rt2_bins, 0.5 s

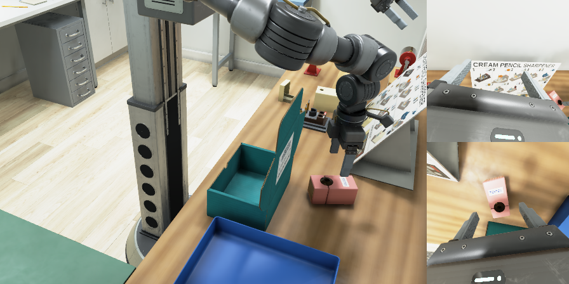R 551 -160 131, 0 0 -100, 48 -88 0, 88. L 605 316 371, 82 -14 -56, -18 -98 0, 110. Base. Camera 629 -1045 752, -37 73 -57, 89 46 2

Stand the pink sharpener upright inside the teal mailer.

0 128 128 82 128 128 124 51 128 128 128 128 128 128 0 128 128 128
